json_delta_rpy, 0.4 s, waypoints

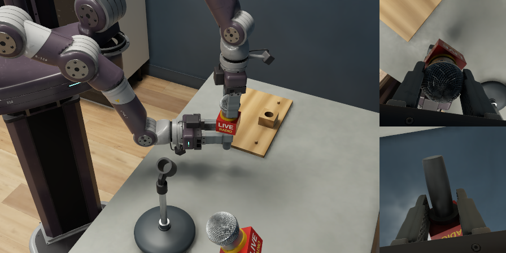R 366 404 133, 47 88 -1, -88 47 0, 40. L 367 405 221, -1 -1 -100, 92 -39 -1, 50. Base. Camera 1093 -115 921, -66 36 -66, 48 88 0

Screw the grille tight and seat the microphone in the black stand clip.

{"right": {"position": {"x": -0.4, "y": -0.1, "z": 0.4}, "rotation": {"roll": 0.1, "pitch": 0.1, "yaw": 0.6}, "grip": 0.32}, "left": {"position": {"x": -0.6, "y": -0.8, "z": -0.4}, "rotation": {"roll": 0.3, "pitch": -0.1, "yaw": -0.8}, "grip": 0.70}}
